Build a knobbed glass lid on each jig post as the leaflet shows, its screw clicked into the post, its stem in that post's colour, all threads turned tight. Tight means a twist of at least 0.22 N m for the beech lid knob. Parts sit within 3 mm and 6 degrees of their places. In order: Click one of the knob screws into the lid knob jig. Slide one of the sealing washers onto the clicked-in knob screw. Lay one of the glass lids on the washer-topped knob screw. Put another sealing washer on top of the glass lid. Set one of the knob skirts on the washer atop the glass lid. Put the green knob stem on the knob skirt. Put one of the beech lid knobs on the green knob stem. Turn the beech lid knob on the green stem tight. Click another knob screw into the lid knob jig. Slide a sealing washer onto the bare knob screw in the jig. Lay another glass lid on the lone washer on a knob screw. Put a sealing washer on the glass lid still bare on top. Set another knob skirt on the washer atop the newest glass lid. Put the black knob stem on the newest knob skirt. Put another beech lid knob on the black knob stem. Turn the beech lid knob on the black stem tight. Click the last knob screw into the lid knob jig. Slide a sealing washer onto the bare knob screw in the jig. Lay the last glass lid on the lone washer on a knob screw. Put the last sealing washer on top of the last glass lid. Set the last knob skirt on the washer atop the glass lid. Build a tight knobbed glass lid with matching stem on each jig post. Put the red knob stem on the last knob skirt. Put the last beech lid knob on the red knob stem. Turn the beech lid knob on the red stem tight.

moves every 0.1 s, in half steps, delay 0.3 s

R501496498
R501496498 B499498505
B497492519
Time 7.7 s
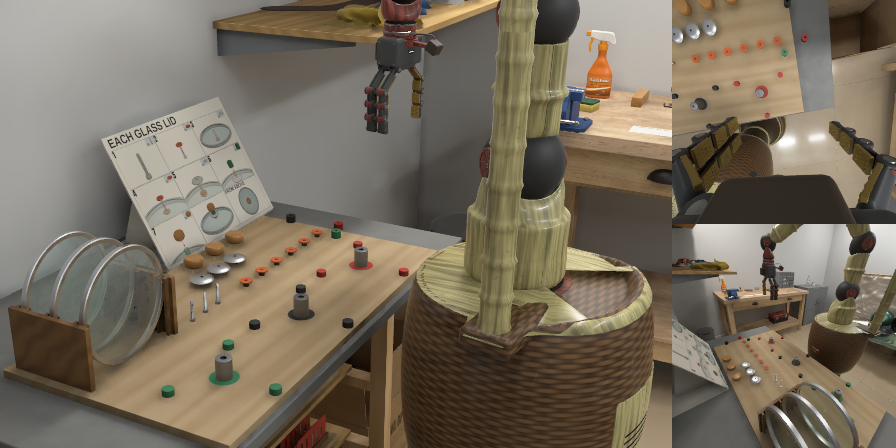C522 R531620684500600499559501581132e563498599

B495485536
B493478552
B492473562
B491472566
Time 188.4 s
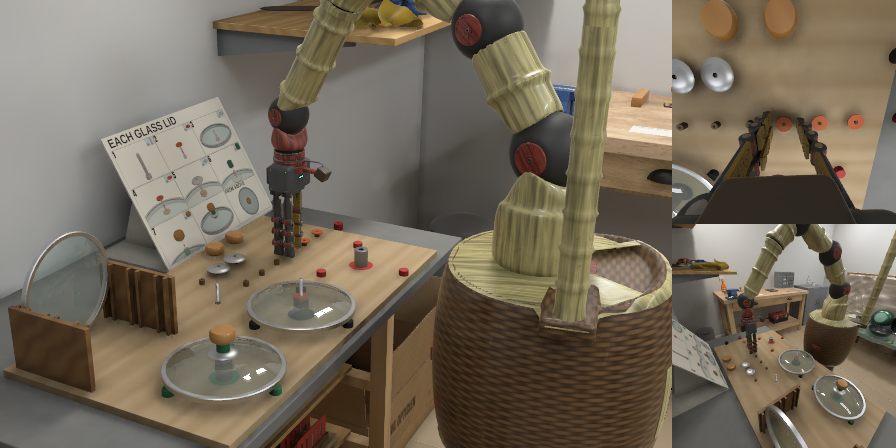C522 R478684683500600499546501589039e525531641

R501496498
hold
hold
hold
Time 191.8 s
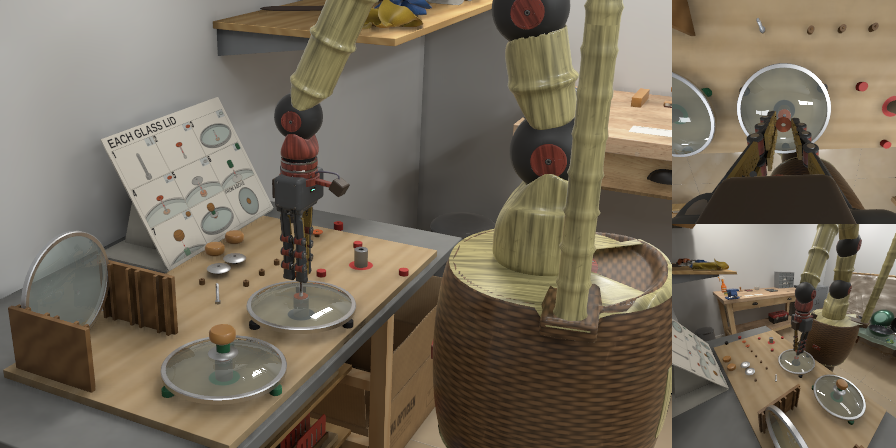C522 R486667615501600500546500589023e537507600

R502496501
hold
hold
R503498503
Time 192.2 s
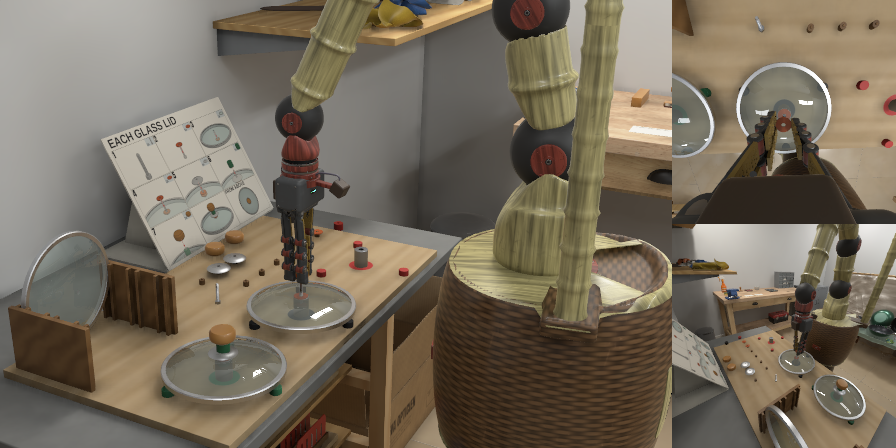C522 R486667614501600500547500588023e536507600

R502498505
hold
hold
hold
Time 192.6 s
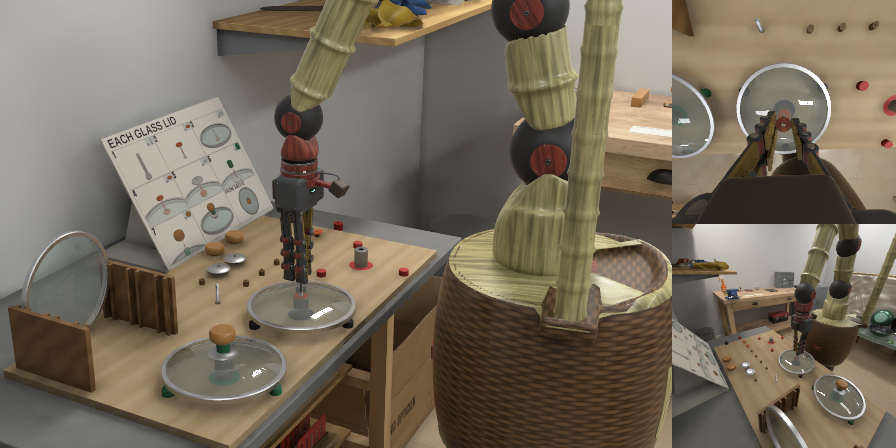C522 R486667615501600500547500588023e536507600

R504502501
R504506501
R501508503
R501508503
hold
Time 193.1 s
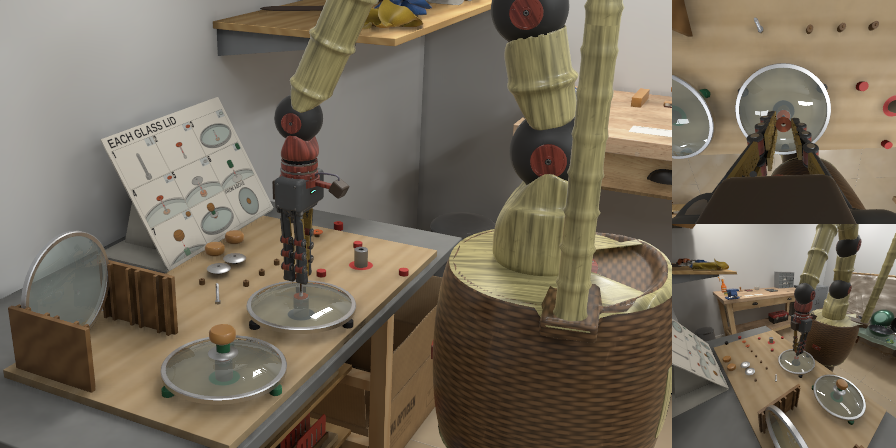C522 R486668615501600500547500588023e535508600

hold
hold
hold
hold
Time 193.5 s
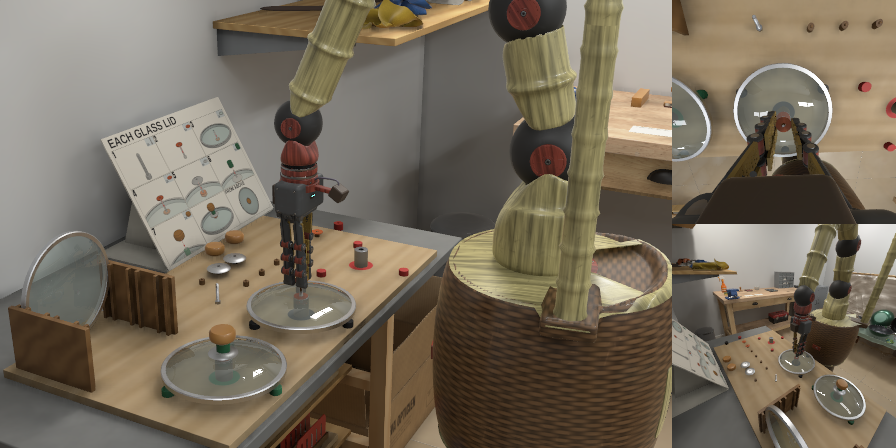C522 R486670615501600500547500588023e534508601

hold
R504498500
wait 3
R502510501
R502524501
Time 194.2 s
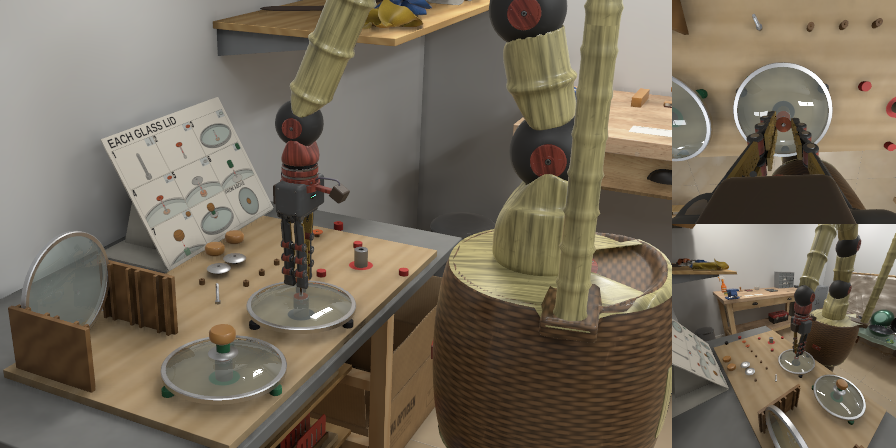C522 R486670615501600500547500588023e534508601

R502526501
R503520503499500502512
R504508501
hold
hold
